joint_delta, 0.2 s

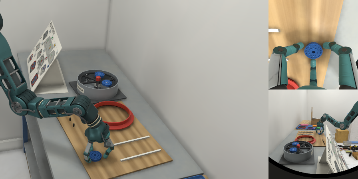R joints 43 22 91 13 -75 162, 454 -310 25, 1 0 -100, -92 39 -1, 65, tips 0 -41 152, 35 20 152, -35 20 152. Torso joints 673. Base. Camera 75 -1301 945, 40 78 -49, 91 -39 13

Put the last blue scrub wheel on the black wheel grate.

R500500501500500500499t500502500i498499500m502499500 B500500500
